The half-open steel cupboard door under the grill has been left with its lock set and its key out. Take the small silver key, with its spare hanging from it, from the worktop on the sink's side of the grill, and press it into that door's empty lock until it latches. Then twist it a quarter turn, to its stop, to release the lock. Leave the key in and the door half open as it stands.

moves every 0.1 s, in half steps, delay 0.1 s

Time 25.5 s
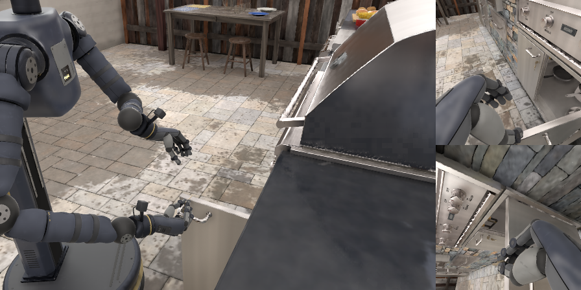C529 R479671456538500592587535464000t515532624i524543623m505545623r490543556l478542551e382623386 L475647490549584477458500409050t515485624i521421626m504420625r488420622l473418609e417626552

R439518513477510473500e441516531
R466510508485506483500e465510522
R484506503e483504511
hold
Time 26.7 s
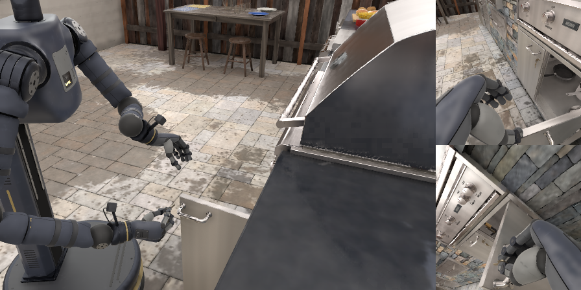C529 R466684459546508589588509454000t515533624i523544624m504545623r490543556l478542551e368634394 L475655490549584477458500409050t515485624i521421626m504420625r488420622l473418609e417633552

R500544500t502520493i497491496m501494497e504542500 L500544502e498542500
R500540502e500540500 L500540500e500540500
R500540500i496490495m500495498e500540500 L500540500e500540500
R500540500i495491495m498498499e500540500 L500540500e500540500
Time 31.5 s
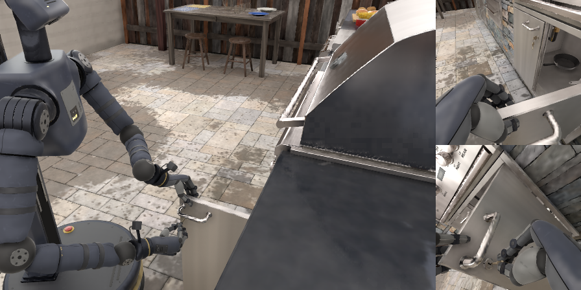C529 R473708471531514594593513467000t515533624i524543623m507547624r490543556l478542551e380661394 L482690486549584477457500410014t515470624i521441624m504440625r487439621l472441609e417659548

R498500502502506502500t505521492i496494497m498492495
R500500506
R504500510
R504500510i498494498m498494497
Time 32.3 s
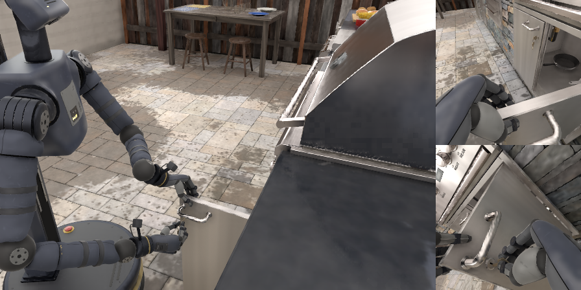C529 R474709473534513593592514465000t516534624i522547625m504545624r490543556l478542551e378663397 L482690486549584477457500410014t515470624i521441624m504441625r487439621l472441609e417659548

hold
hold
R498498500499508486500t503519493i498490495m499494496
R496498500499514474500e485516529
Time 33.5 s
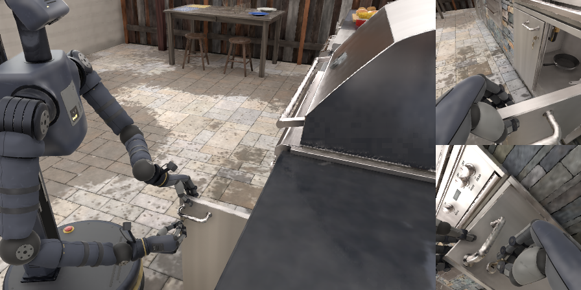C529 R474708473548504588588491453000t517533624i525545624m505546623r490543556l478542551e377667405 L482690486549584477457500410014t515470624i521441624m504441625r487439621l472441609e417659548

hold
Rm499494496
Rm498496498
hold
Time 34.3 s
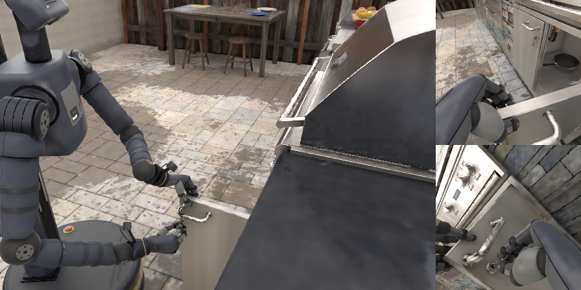C529 R474708473548504588588491453000t516533624i525545624m507546624r490543556l478542551e377667405 L482690486549584477457500410014t515470624i521441624m504441625r487439621l472441609e417659548

Rm498495497
hold
Rm500492495
hold
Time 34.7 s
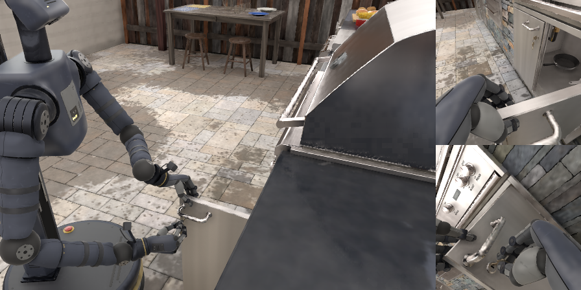C529 R474708473548504588588491453000t516533624i525545624m505546624r490543556l478542551e377667405 L482690486549584477457500410014t515470624i521441624m504441625r487439621l472441609e417659548

hold
R500498498497494512500i494490495m502490494
R502498498495488522500t502518494i495491496m502492495
R502498498495490516500t502517495i495492497m502493497
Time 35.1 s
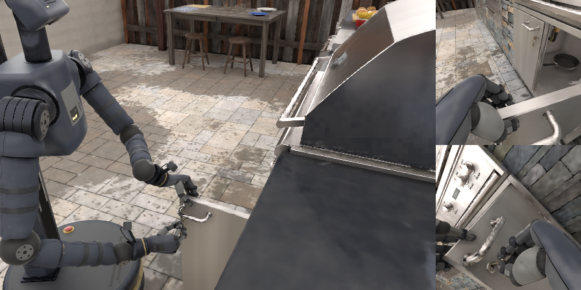C529 R474708473546506589589494454000t516533624i525544624m503545623r490543556l478542551e376666404 L483690486549584477457500410014t515470624i521441624m504441625r487439621l472441609e417659548

Rt501516495m501496498
R500500502t501515495i496494497m500497499
Ri499495498m499499500
Ri499496498
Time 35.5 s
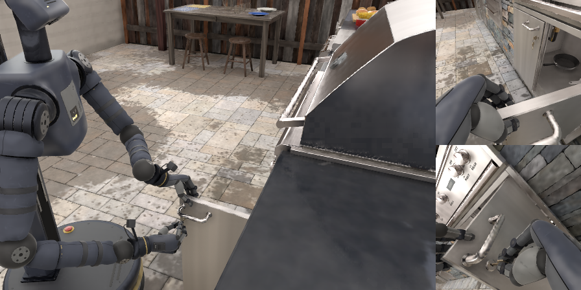C529 R474708473541511590591499458000t515532624i522544623m506545624r490543556l478542551e377665401 L482690486549584477457500410014t515470624i521441624m504441625r487439621l472441609e417659548

Rt502514496m499497499
Rm500496497
Ll500504499
Ri499497499
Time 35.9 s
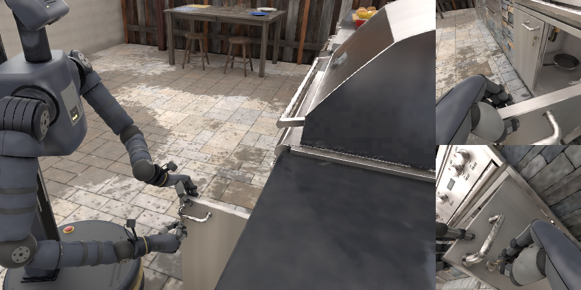C529 R474708473542511590591499458000t515532624i522544623m506546624r490543556l478542551e377665401 L482690486549584477457500410014t515470624i521441624m504441625r487439621l472441609e417659548

Ri500497499m499497499
R500500500500500502500m499498499
R502500500504500506500t501513496i499495498m499497499
R502500502504500508500
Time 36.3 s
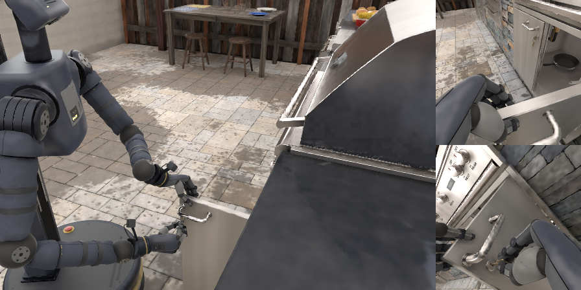C529 R474708473541511590591500458000t516533624i524545624m506547625r490543556l478542551e377665401 L482690486549584477457500410014t515470624i521441624m504441625r487439621l472441610e417659548

Rm500495497
R500500502
R502500502
R502500504m499497498
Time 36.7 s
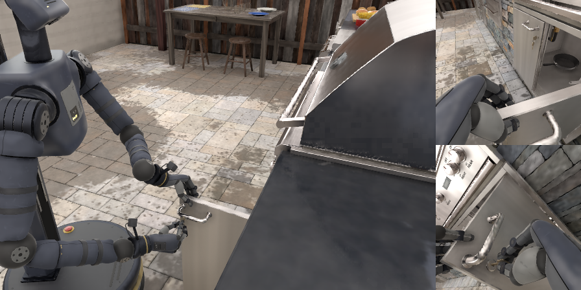C529 R474708473541511590591504458000t516533624i524545624m507546624r490543556l478542551e377665401 L482690486549584477457500410014t515470624i521441624m504441625r487439621l472441610e417659548

R502500504
hold
R500500502
hold
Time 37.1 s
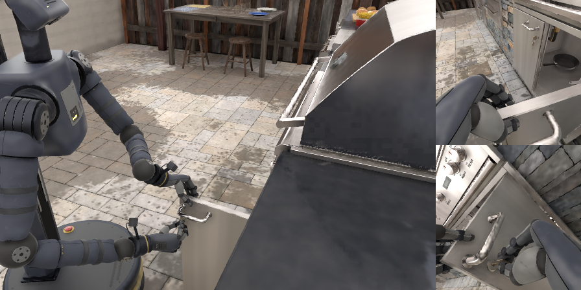C529 R474708474541511590591504458000t516533624i524545624m507547624r490543556l478542551e377665401 L482690486549584477457500410014t515470624i521441624m504441625r487439621l472441610e417659548

hold
hold
R502498504t502515495i497493497m499494497
R504498508t503522491i496490495m498491495
R505498512t503524491
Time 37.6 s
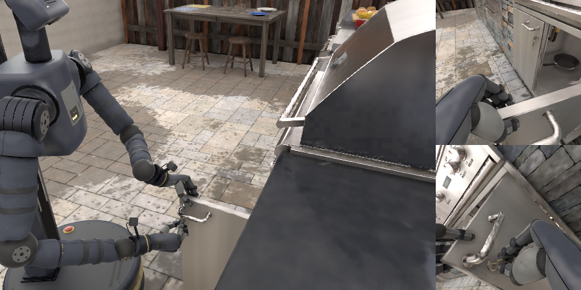C529 R475708475541511590591504458000t516533624i522545624m507546624r490543556l478542551e377665402 L482690486549584477457500410014t515470624i521441624m504441625r487439621l472441610e417659548

R505500512
R505500512i501490496m498493497
R505502512502500502500
R505502512505500512500
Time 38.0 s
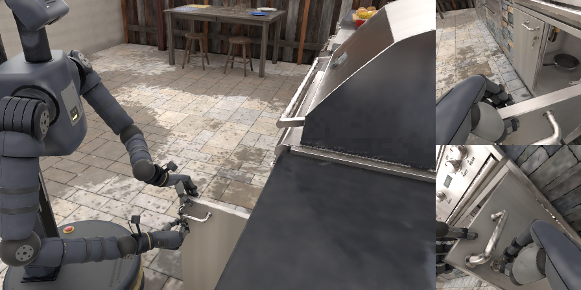C529 R476708477541511591591504458000t516534624i521547624m507545624r490543556l478542551e378666404 L483690486549584477457500410014t515470624i521441624m504441625r487439621l472441610e417659548

R506502510509500522500t501523491i497488494m498492495
R505500512507500516500
R505500514
R504500506 Lt502470488m501512494r501501500l501504499
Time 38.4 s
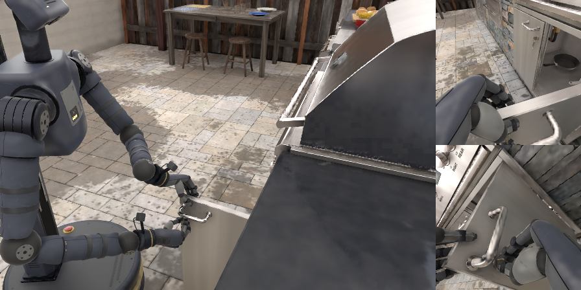C529 R477708480540511591590516459000t516534624i522546624m506545624r490543556l478542551e377667405 L483690487550584477457501410014t515470624i521441624m504440625r487439621l472441610e417659548

R500500498i498490496m499491495
R498500496495500488500
R500500498489500477500
R500500500493500484500m499490494
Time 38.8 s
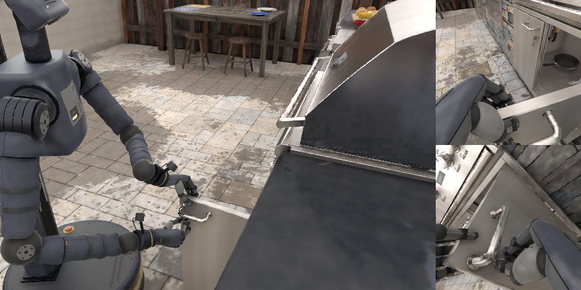C529 R477708479541511591591506459000t516534624i521546624m505545624r490543556l478542551e378667406 L482690486549584477457500410014t515470624i521441624m504441625r488439621l472441610e417659548

hold
hold
Rt501523491m498491495
R502500502500500502500t501526489i498488494m498491494
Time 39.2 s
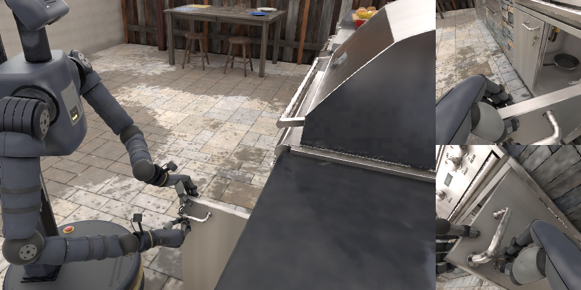C529 R477708479541511591591504459000t516534624i521546624m507545624r490543556l478542551e379667406 L483690486549584477457500410014t515470624i521441624m504441625r488439621l472441610e417659548

R502502500505500514500t501528488i497487493m498490493
R502504500511500527500i497487494
R502504500515500533500m498489493
R500504500516502535500i495489494m499488492
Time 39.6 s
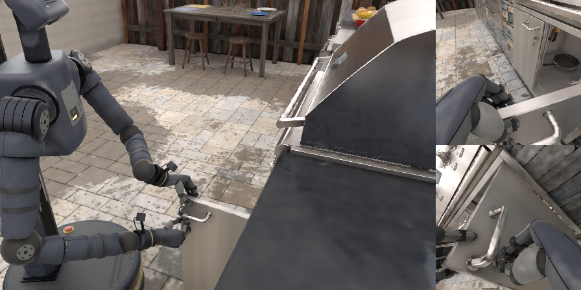C529 R477709479539511591589521460000t515534624i523544624m506546624r490543556l478542551e377667405 L483690486549584477457500410014t515470624i521441624m504441625r488439621l472441610e417659548

R500504502516502535500t502529487i495490495
R500504502514500535500
R498504502514500535500
R498504502515500533500m498486491
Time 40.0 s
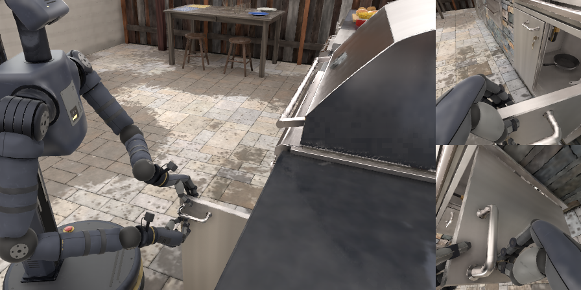C529 R477709479537510592580548463000t514534624i524543623m506547625r490543556l478542551e372668410 L483690486549584477457500410014t515470624i521441624m504441625r488439621l472441610e417659548

R498504502509500520500 Ll502504498
hold
hold
R500500500493500482500t504528488i496493496m497486491
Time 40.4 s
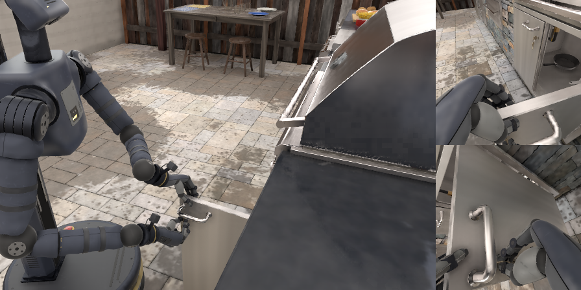C529 R476709479536509593575556465000t514534624i524542623m507548625r490543556l478542551e371669412 L482690486549584477457500410014t515470624i521441624m504441625r488439621l473441609e417659548

R500500500484500461500t504526490i496494497m497487492
R500498500478500453500t504524491m497487493
R500498498478500453500t503523491i499493497
R498496494480500457500t503521492m498489494
